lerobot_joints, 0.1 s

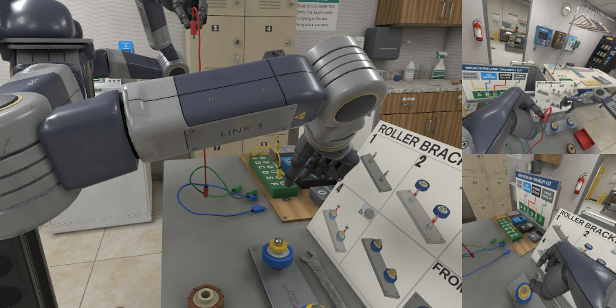R joints 88 85 -80 79 123 -77 -22, 435 -400 214, -16 44 -88, 94 34 0, 15, tips 15 26 124, 15 68 125, 7 44 74, -10 40 66, -21 39 60. L joints 7 90 -30 109 70 -100 94, 354 -87 466, -16 -75 -65, -98 21 0, 1, tips 14 -36 125, 16 -58 127, 6 -45 65, -10 -42 58, -22 -41 52. Torso joints 568. Base. Camera 148 -778 426, 37 86 -35, 92 -39 0
{"right_j1.pos": 88.4, "right_j2.pos": 85.4, "right_j3.pos": -79.6, "right_j4.pos": 79.3, "right_j5.pos": 123.5, "right_j6.pos": -77.5, "right_j7.pos": -21.9, "right_grip.pos": 15, "right_thumb_x.pos": 15.3, "right_thumb_y.pos": 25.9, "right_thumb_z.pos": 124.2, "right_index_x.pos": 15.3, "right_index_y.pos": 67.6, "right_index_z.pos": 124.8, "right_middle_x.pos": 6.7, "right_middle_y.pos": 43.7, "right_middle_z.pos": 74.3, "right_ring_x.pos": -9.5, "right_ring_y.pos": 40.1, "right_ring_z.pos": 65.5, "right_little_x.pos": -21.4, "right_little_y.pos": 39.2, "right_little_z.pos": 59.5, "left_j1.pos": 6.7, "left_j2.pos": 90.0, "left_j3.pos": -30.3, "left_j4.pos": 109.4, "left_j5.pos": 70.3, "left_j6.pos": -100.1, "left_j7.pos": 93.8, "left_grip.pos": 1, "left_thumb_x.pos": 13.9, "left_thumb_y.pos": -35.9, "left_thumb_z.pos": 124.8, "left_index_x.pos": 15.7, "left_index_y.pos": -58.0, "left_index_z.pos": 126.9, "left_middle_x.pos": 6.4, "left_middle_y.pos": -44.9, "left_middle_z.pos": 64.8, "left_ring_x.pos": -10.1, "left_ring_y.pos": -42.0, "left_ring_z.pos": 57.5, "left_little_x.pos": -21.8, "left_little_y.pos": -41.2, "left_little_z.pos": 52.2, "t1.pos": 567.9, "forward.pos": 0.0, "left.pos": 0.0, "turn_left.pos": 0.0}

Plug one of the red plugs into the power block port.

{"right_j1.pos": 88.4, "right_j2.pos": 85.5, "right_j3.pos": -79.5, "right_j4.pos": 79.3, "right_j5.pos": 123.5, "right_j6.pos": -77.5, "right_j7.pos": -21.8, "right_grip.pos": 15, "right_thumb_x.pos": 15.1, "right_thumb_y.pos": 25.2, "right_thumb_z.pos": 124.2, "right_index_x.pos": 15.2, "right_index_y.pos": 67.3, "right_index_z.pos": 124.8, "right_middle_x.pos": 6.6, "right_middle_y.pos": 43.5, "right_middle_z.pos": 73.9, "right_ring_x.pos": -9.6, "right_ring_y.pos": 39.9, "right_ring_z.pos": 65.1, "right_little_x.pos": -21.0, "right_little_y.pos": 38.7, "right_little_z.pos": 59.6, "left_j1.pos": 7.7, "left_j2.pos": 92.4, "left_j3.pos": -28.4, "left_j4.pos": 107.1, "left_j5.pos": 72.0, "left_j6.pos": -99.9, "left_j7.pos": 93.8, "left_grip.pos": 0, "left_thumb_x.pos": 15.0, "left_thumb_y.pos": -45.5, "left_thumb_z.pos": 121.7, "left_index_x.pos": 17.2, "left_index_y.pos": -47.2, "left_index_z.pos": 123.8, "left_middle_x.pos": 6.4, "left_middle_y.pos": -44.8, "left_middle_z.pos": 64.1, "left_ring_x.pos": -10.2, "left_ring_y.pos": -42.1, "left_ring_z.pos": 57.5, "left_little_x.pos": -21.3, "left_little_y.pos": -41.6, "left_little_z.pos": 51.6, "t1.pos": 567.0, "forward.pos": 0.0, "left.pos": 0.1, "turn_left.pos": 0.0}
